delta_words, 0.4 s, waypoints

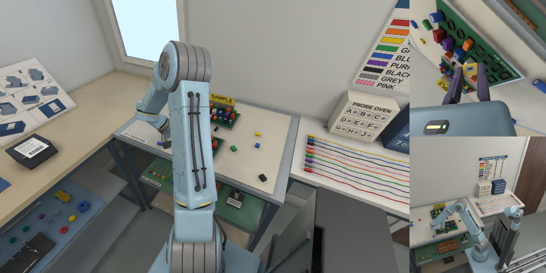R -104 550 576, 55 83 12, -79 56 -25, 25. Base. Head -63 43. Camera 626, 0 68 73, 100 0 0

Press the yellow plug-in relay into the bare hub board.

R right 3 up 4 away 26 tipnear 26 ccw 14 tipright 7 close 25
